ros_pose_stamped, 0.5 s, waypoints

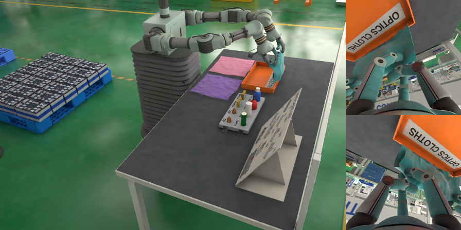R 757 -67 153, 50 0 -86, 0 100 0, 10, tips 0 23 111, 10 6 147, -4 -2 143. L 757 124 153, 50 0 -86, 0 100 0, 12, tips 0 -26 107, 8 -4 146, -7 -1 146. Base. Camera 1060 -1712 990, -43 69 -58, 88 47 -9
right_pose: {position: {x: 0.7566, y: -0.0667, z: 0.1528}, orientation: {x: -0.001, y: 0.965, z: -0.001, w: 0.260}}
right_gripper: {position: 0.0100}
right_thumb: {thumb_x: 0.0000, thumb_y: 0.0233, thumb_z: 0.1115}
right_index: {index_x: 0.0097, index_y: 0.0056, index_z: 0.1474}
right_middle: {middle_x: -0.0042, middle_y: -0.0018, middle_z: 0.1425}
left_pose: {position: {x: 0.7569, y: 0.1241, z: 0.1535}, orientation: {x: 0.001, y: 0.965, z: 0.000, w: 0.261}}
left_gripper: {position: 0.0122}
left_thumb: {thumb_x: 0.0000, thumb_y: -0.0255, thumb_z: 0.1070}
left_index: {index_x: 0.0082, index_y: -0.0043, index_z: 0.1464}
left_middle: {middle_x: -0.0074, middle_y: -0.0014, middle_z: 0.1459}
base: {forward: 0.0000, left: 0.0000, turn_left: 0.000}

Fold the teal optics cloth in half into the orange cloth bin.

right_pose: {position: {x: 0.7603, y: -0.0669, z: 0.1371}, orientation: {x: -0.001, y: 0.964, z: 0.001, w: 0.266}}
right_gripper: {position: 0.0003}
right_thumb: {thumb_x: 0.0000, thumb_y: 0.0233, thumb_z: 0.1137}
right_index: {index_x: 0.0037, index_y: 0.0020, index_z: 0.1444}
right_middle: {middle_x: -0.0014, middle_y: 0.0009, middle_z: 0.1418}
left_pose: {position: {x: 0.7608, y: 0.1241, z: 0.1375}, orientation: {x: 0.002, y: 0.964, z: 0.000, w: 0.266}}
left_gripper: {position: 0.0005}
left_thumb: {thumb_x: 0.0000, thumb_y: -0.0255, thumb_z: 0.1091}
left_index: {index_x: 0.0036, index_y: -0.0018, index_z: 0.1438}
left_middle: {middle_x: -0.0057, middle_y: -0.0035, middle_z: 0.1454}
